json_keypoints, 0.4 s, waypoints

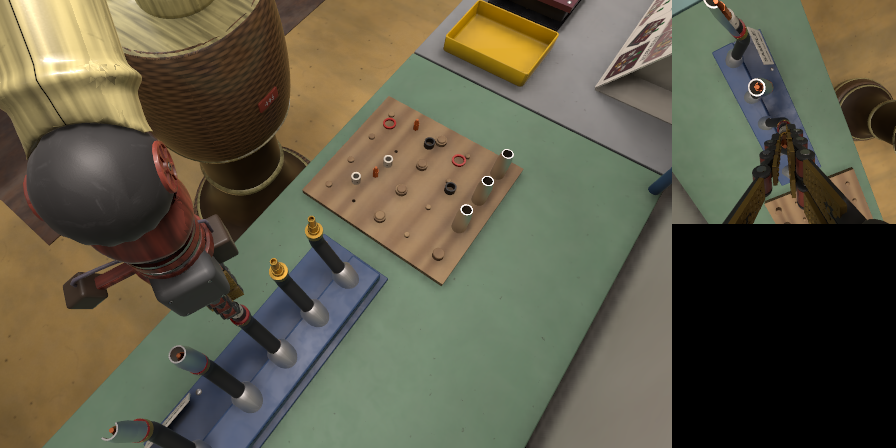R 506 -397 207, 0 0 -100, -91 42 0, 7. Camera 719 -423 711, -29 33 -90, 82 58 -5
{"arm": {"points": [506.3, -397.0, 327.5, 518.1, -403.0, 207.5, 494.0, -391.8, 207.5]}}

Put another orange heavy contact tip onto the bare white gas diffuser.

{"arm": {"points": [506.3, -397.1, 319.5, 515.2, -401.7, 199.5, 496.8, -393.1, 199.5]}}
